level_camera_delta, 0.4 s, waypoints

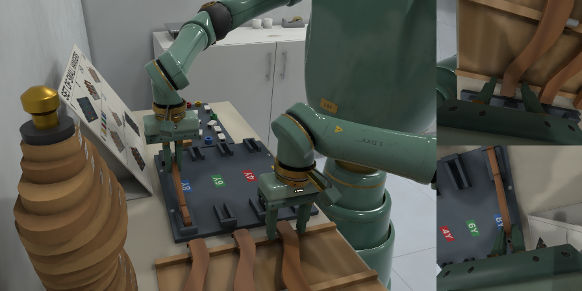R -99 414 651, 0 100 -1, -96 -1 -28, 11. L 131 457 496, 0 100 -1, -96 -1 -28, 52. Base. Camera 487, 0 49 87, 100 0 0

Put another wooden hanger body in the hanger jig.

R500502500501500500489 L500500500501500500468 B500500500
